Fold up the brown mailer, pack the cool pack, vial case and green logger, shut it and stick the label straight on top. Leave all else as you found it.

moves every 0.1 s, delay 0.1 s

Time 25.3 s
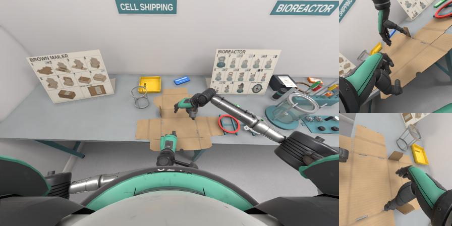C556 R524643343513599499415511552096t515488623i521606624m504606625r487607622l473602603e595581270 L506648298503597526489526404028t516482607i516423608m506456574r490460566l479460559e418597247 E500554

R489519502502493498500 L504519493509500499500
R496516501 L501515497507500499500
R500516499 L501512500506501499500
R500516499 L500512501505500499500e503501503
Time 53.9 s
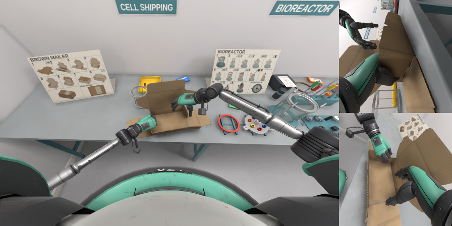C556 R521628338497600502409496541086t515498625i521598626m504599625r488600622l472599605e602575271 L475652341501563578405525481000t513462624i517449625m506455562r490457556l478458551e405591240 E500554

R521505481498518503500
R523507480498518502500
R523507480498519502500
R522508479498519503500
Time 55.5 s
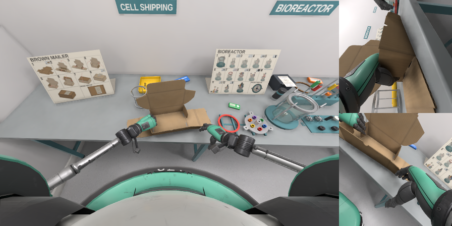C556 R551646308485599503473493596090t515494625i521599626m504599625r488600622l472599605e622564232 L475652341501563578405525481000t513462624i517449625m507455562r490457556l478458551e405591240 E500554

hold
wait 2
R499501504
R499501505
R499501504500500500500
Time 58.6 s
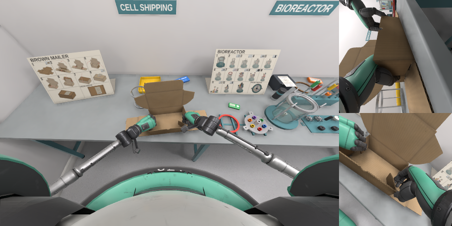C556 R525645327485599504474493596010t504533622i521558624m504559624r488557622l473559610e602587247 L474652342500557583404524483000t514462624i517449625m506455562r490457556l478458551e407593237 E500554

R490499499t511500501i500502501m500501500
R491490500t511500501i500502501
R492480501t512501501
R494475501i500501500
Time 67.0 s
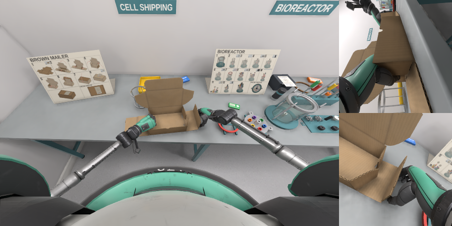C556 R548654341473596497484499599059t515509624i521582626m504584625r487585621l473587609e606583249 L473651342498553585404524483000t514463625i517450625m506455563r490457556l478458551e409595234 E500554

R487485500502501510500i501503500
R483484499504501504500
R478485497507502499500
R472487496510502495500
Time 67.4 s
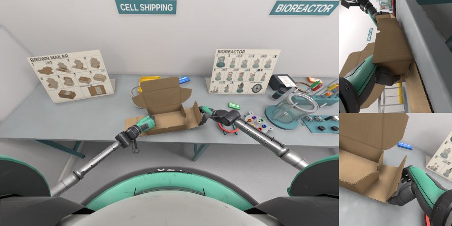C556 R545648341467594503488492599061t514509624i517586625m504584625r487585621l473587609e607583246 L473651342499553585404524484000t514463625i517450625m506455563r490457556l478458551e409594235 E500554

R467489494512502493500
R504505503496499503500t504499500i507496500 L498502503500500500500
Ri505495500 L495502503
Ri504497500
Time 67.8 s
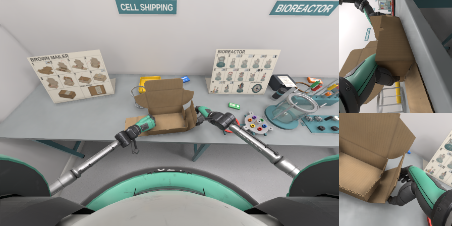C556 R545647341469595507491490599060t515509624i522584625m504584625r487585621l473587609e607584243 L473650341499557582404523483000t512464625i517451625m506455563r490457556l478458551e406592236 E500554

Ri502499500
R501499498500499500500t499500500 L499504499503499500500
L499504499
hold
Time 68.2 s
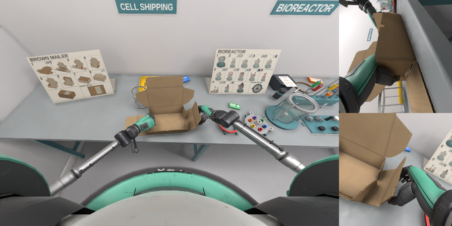C556 R545647340468595506490490599060t515509624i524583625m504584625r487585621l473587609e607584243 L473650342500554584404524484000t512464625i517451625m506455563r490457556l478458551e407593235 E500554

R505503502498499498500 L498506500500500500500
R517508503494496496500i499501500 L497507500499501500500
R528510504491494494500 L496508500499501500500
R533506504492495493500i498501500 L495509500499501500500
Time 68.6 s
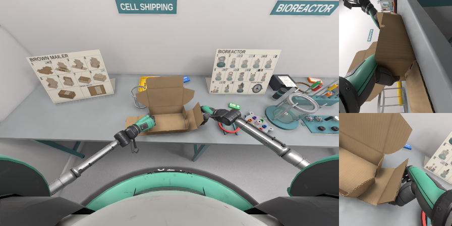C556 R550649341472596500486496599060t515509624i523583625m504584625r487585621l473587609e608582246 L473650342501555584404525486000t512464625i517451625m506455563r490457556l478458551e407593236 E500554

R533501502495496491500i498501500 L494511501498502500500
R533496501498498490500 L493512501498502501500
R529492491501500491500 L492512501499501501500
R518490471504500496500
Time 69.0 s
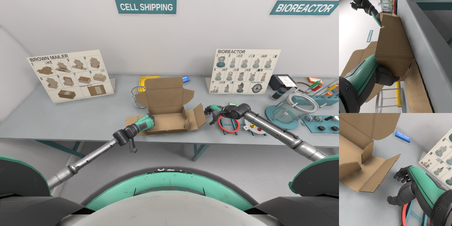C556 R565649341485599493482504598060t515509624i521584625m504584625r487585621l473587609e613576249 L472651341504557582404525487000t511463624i517451625m506455563r490457556l478458551e404591239 E500554

R509491455507500500500
R505491449508500502500
R495493451508500502500
R479499457509501501500
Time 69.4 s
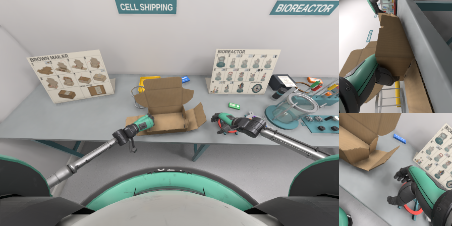C556 R569644323486599504482494598060t515509624i521584625m504584625r487585621l473587609e623563236 L472651342504558582404525487000t511463624i517451625m506455563r490457556l478458551e403590240 E500554

R468504462510502500500
R462506465511503500500
R459506471511504500500
R455504482509503500500
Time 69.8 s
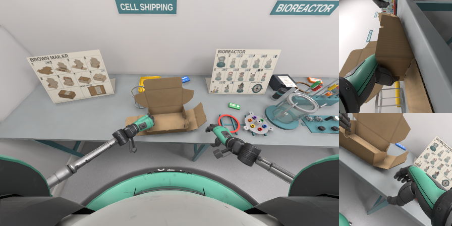C556 R555646307486597520485478596060t515509624i521584625m504584625r487585621l473587609e618569216 L472651341504558582404525487000t511463624i517451625m506455563r490457556l478458551e403590239 E500554

R451503492506501500500
R449501499505500501500
R448501501504500501500
R448501500504500501500e457524494
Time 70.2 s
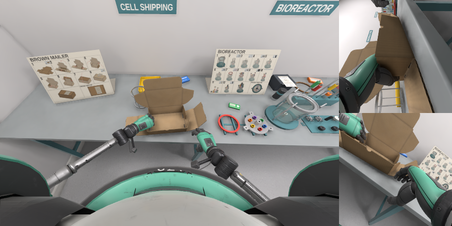C556 R534646303486595529487469594060t515509624i521584625m504584625r487585621l473587609e598584203 L472651341504558582404525487000t511463624i517451625m506455563r490457556l478458551e403590240 E500554

R449501500504500501500e458520495
R451501501504500501500e457516496
R456501501e461513497
R463501502501500500500e469509501
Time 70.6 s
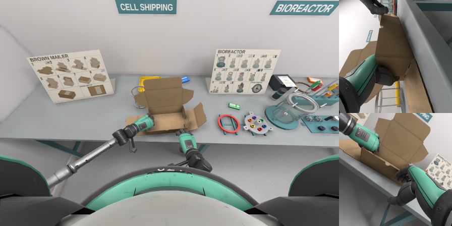C556 R513647303485593535488463592060t515509624i521584625m504584625r487585621l473587609e579593200 L472651342504558581404525487000t511463624i517451625m506455563r490457556l478458551e403590240 E500554

R469501502e479508506
R470500502e489509514
R476501504e496509518
R488500508
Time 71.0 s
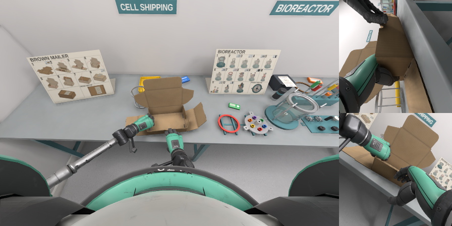C556 R499647304485592536488463592060t515509624i521584625m504584625r487585621l473587609e569597203 L472651342504558582404525487000t511463624i517451625m506455563r490457556l478458551e403590240 E500554

R496498511
R499498511
R499498510r500503500 L496510501502500500500
Rr500505500 L497511500505500501500
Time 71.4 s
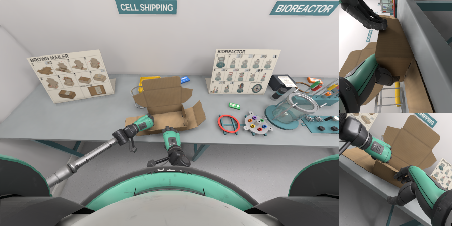C556 R497646308485592535488463592060t515509624i521584625m504584625r487581621l473587609e568600208 L472651342504558582404525487000t511463624i517450625m506455563r490457556l478458551e403590240 E500554

Rr501505500 L497512500507499501500
Rr501506500 L497514500508498502500
R503499499 L497516499508498502500
R509497492r500506500
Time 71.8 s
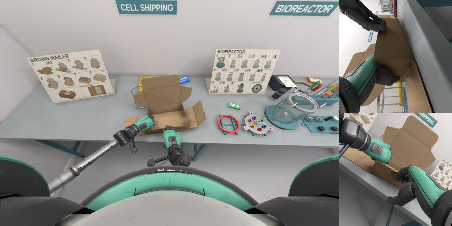C556 R498646308485592536488463592060t515509624i521584625m504584625r488585621l473587609e568600208 L472651343502553585404525486000t512463625i517450625m506455563r490457556l478458551e407593237 E500554

R520496489498499500500
R534493494495499499500r500499500 L495517499
R544490501493500499500r500497500
R548488504491500499500e547486511
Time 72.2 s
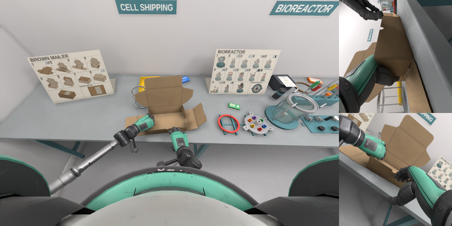C556 R509643304486594531487467593060t515509624i521584625m504584625r488587621l473587609e576597206 L472651342501554584404525485000t512463624i517450625m506455563r490457556l478458551e407593237 E500554

R549488505491500499500e549483515
R548489508491500498500e547479516
R548491511491499498500e545475519
R547492515492498498500e544471522
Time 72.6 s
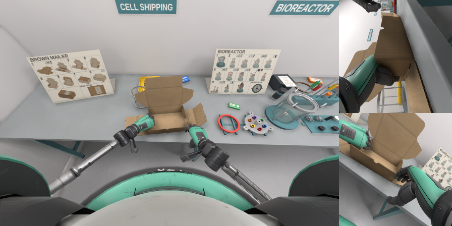C556 R530638306487597519486479597060t515509624i521584625m504584625r488585621l473587609e596589211 L472651342501554584404524485000t512463624i517450625m506455563r490457556l478458551e406593237 E500554

R547494517492498499500
R547494519492499499500
R547495519492499499500
R548495519492498498500
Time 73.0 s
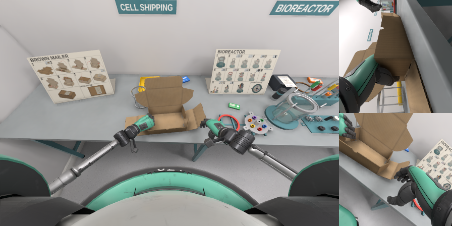C556 R551636312488599507484491598060t515509624i521584625m504584625r488585621l473587609e614575221 L472651342501554584404525485000t512463624i517450625m506455563r490457556l478458551e406593237 E500554

R542497523492498498500
R531505531493499499500
R521514538494500499500
R513520544494500499500
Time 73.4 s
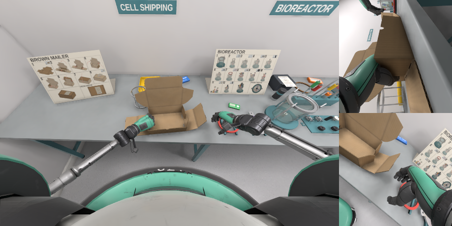C556 R567637322490599496481502598060t515509624i521584625m504584625r488585621l473587609e623564231 L472651342501554584404525485000t512463624i517450625m506455563r490457556l478458551e406593237 E500554

R507523546495500499500
R502526545497500499500
R499523536498500499500
R498512519
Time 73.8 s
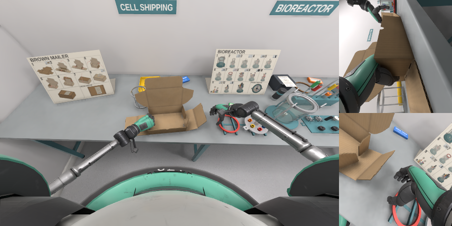C556 R570648342491599489481509598060t515509624i521584625m504584625r488585621l473587609e611578248 L472651342501554584404525485000t512463624i517450625m506455563r490457556l478458551e406593237 E500554

hold
hold
hold
hold
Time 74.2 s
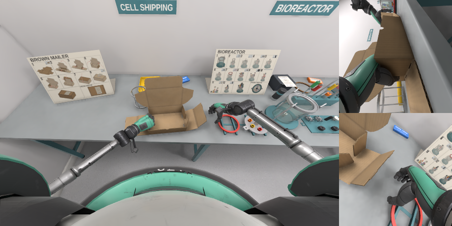C556 R570648343492599489481509598060t515509624i521584625m504584625r488585621l473587609e610579249 L472651342501554584404525485000t512463624i517450625m506455563r490457556l478458551e406593237 E500554

hold
R499501500
hold
hold
hold
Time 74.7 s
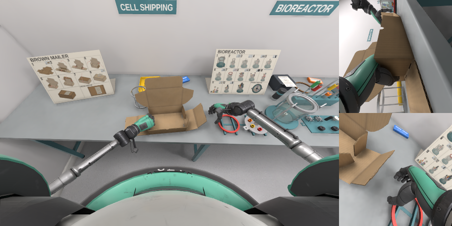C556 R570648343492599489481509598060t515509624i521584625m504584625r488585621l473587609e610579248 L472651342501554584404525485000t512463624i517450625m506455563r490457556l478458551e406593237 E500554

Lt505481493i503517493
Lt507470486i506527485m500500501l501501500
L496517500506501501500t508465483i507532481
L498518500t508465482
L500518501505501501500i507531481
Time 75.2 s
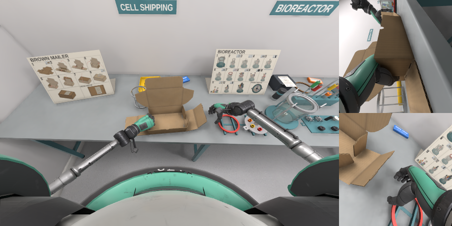C556 R570648343492599489481509598060t515509624i521584625m504584625r488585621l473587609e611579248 L472651342501555584404525485000t511462624i517451625m506455563r490457556l478459551e406592237 E500554

L500519501504500501500m500500499
L501519502504500501500
L502519502
L501518503505500501500
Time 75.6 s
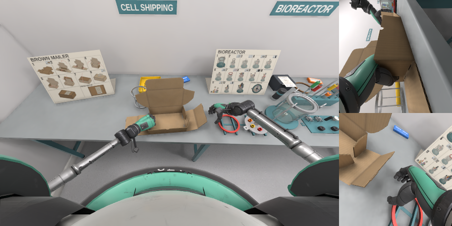C556 R570648343492599490481509598060t515509624i521584625m504584625r488585621l473587609e611579249 L474652343502557582404524485000t511462624i517451625m506454563r490457556l478459551e406592239 E500554

hold
hold
R486506499500501504500
R472512495501501509500
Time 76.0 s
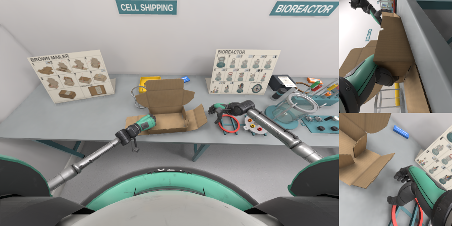C556 R570648343492599490481509598060t515509624i521584625m504584625r488585621l473587609e611579249 L474652343502558581404524485000t510462624i517451625m506454563r490457556l478459551e406592240 E500554

R467513494501501509500
R468511496501501508500
R469509498502501506500
R471507498502500505500
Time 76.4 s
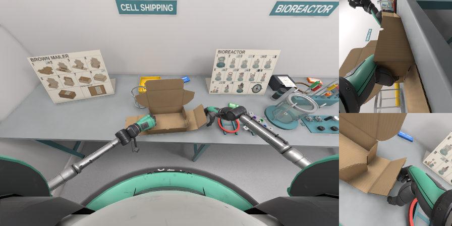C556 R557652340480598492482505598060t515509624i521584625m504584625r488585621l473587609e607584247 L474652343502558582404524485000t510462624i517451625m506454563r490457556l478459551e406592240 E500554

R477501499503501507500
R484495501503502508500
R489490501503503507500
R490487501503502506500
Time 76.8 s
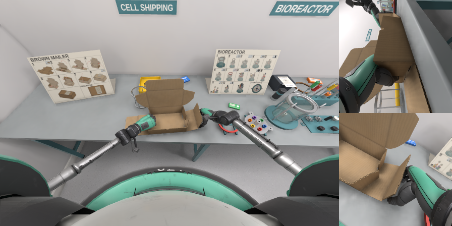C556 R547653339470595496484499599060t515509624i520584625m504584625r488585621l473587609e603587244 L474652343502558582404524485000t510462624i517451625m506454562r490457556l478459551e406592240 E500554

R487485500505502502500
R482485500507502497500
R500503503499500500500 L500502503500500500500
Ri503500500
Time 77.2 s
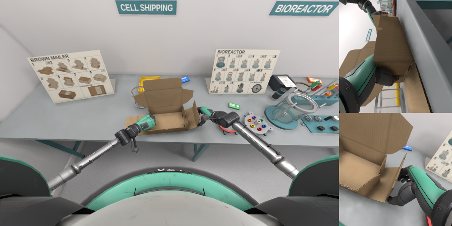C555 R542646339468594505488491599060t515509624i519584625m504584625r488585621l473587609e602589240 L474652343502557582404524485000t511462624i517451625m506454563r490457556l478459551e406592240 E500554

hold
L500504500
hold
hold
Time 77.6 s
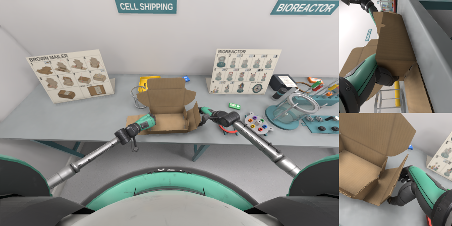C556 R545649339466594501488494599060t515509624i522584625m504584625r488585621l473587609e603588240 L474651342502558581404524485000t511462624i517451625m506455563r490457556l478459551e405591239 E500554

Ri501501500
Ri501501501
R499499498
R496497493501502501500
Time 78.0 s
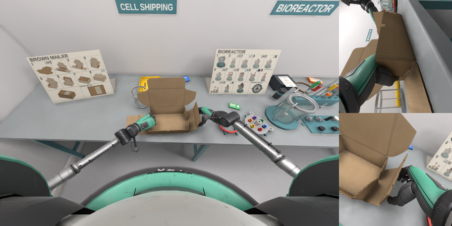C556 R545649339466594501488494599060t515509624i522584625m504584625r488585621l473587609e603588240 L474651342503558582404525486000t511462624i517451625m506455562r490457556l478459551e405591239 E500554

R492494492502504500500i500499500 L498506500
R488493494505504497500i500499500 L498507500
R486492496507503494500
R484493497509503493500i500499499 L498508500
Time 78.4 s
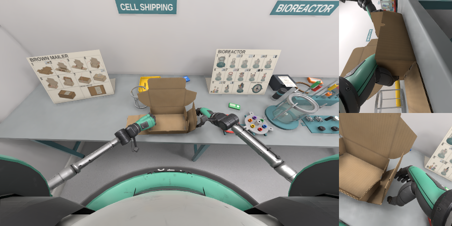C556 R541646336469595508493489599061t515509624i522585626m504584625r488585621l473587609e599591234 L474651342503558582404525486000t511462624i517451625m506455563r490457556l478459551e405591240 E500554

R483493498511505493500
R483492499513508493500 L498508500500499501500
R485491499515509493500
R488492498517507494500i500501500
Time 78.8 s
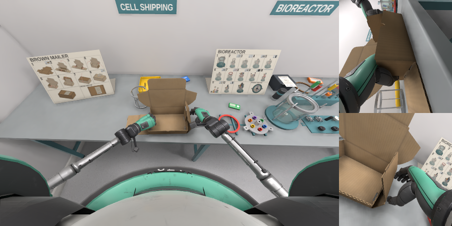C556 R536643336478595523499476597060t515509624i521584625m504584625r488585621l473587609e589597227 L474651342503558581404525486000t511461624i517451625m506455562r490457556l478459551e405591240 E500554

R490493497518505494500
R491495497518503494500e459504470 L498507500
R492497497516498495500t502500500e475500479
R493498499513491495500e499498491
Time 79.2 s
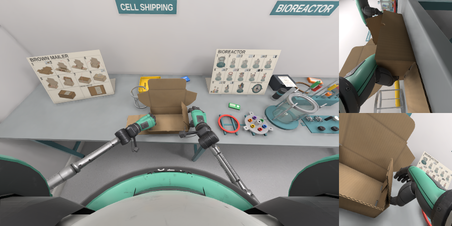C556 R532639336490586551502449586060t513509624i521584625m504584625r488585621l473587609e570600212 L474651342503558581404525486000t511461624i517451625m506455562r490457556l478459551e405591240 E500554

R495499500511486496500e513497499
R496499501510484497500e516497502
R496499502509483497500t503501501
R495499503506483496500
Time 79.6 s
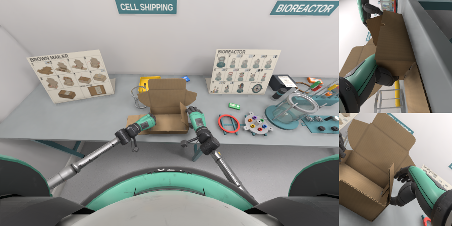C556 R529638335484578560485438577061t514508624i521584625m504584625r488585621l473587609e575599212 L474651342503558581404525486000t511462624i517451625m506455562r490457556l478459551e405591240 E500554

R495500503504482496500
R495501504503482496500
R496501504503482496500t501502500
R496500504503482495500i500500501
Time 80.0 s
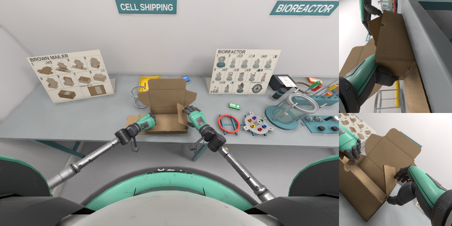C556 R527638337473575561462434565061t516508625i521585625m504584625r488585621l473587609e589596221 L474651342503558581404525486000t511461624i517451625m506455562r490457556l478459551e405591240 E500554

R495500504503482495500t500503500i500498501m500499500
R496501504504482495500t500507500i500495500m500498500
R497502503504482494500t500509500i500494500m500497500r500493500l500494500
R497502503505483494500l500493500
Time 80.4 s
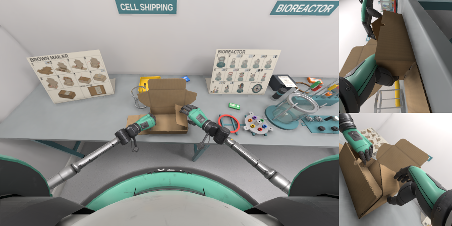C556 R525638338463574556441435548059t515509625i521583626m504583625r488585621l473587609e600591233 L474651342503558581404525486000t511461624i517451625m506455563r490457556l478459551e405591240 E500554

R496502503505483494500i500496500m500498500r500492500l500493500
R495502503505483493500t501504500m500498500l500496500
R496502503506483492500t501502500i501499500m500499500
R496503502506484492500t501501500
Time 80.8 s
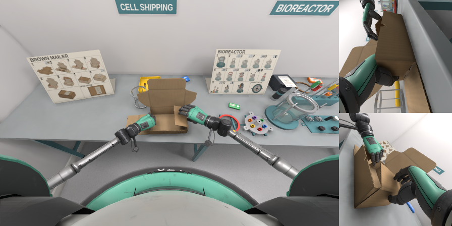C556 R524638339457574552425439526052t514513625i520579626m504581625r488577621l473579609e604586244 L474651342503558581404525486000t511462624i517451625m506455563r490457556l478459551e405591240 E500554

R496503501506484492500t501501500
R495503501507484491500t501500500
R496503501505488493500
R497502501502494497500i501500500m500501500
